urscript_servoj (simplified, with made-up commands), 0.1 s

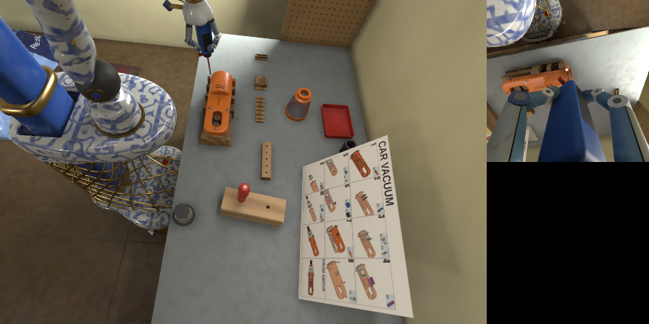R joints -12 -5 29 121 -1 58 -8, 322 218 1006, 11 2 -99, 65 76 9, 36, tips 0 -22 145, 18 23 145, -27 -1 141. Torso joints 471. Base. Camera 434 -481 1582, 6 44 -90, 100 5 8
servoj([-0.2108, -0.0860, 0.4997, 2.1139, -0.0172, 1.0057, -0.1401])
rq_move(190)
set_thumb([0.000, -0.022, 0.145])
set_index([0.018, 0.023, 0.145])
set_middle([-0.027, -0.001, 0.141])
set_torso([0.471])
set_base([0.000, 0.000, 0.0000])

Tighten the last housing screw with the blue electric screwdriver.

servoj([-0.2148, -0.0863, 0.4936, 2.1123, -0.0133, 1.0075, -0.2053])
rq_move(217)
set_thumb([0.001, -0.001, 0.134])
set_index([-0.019, -0.009, 0.110])
set_middle([0.020, -0.001, 0.114])
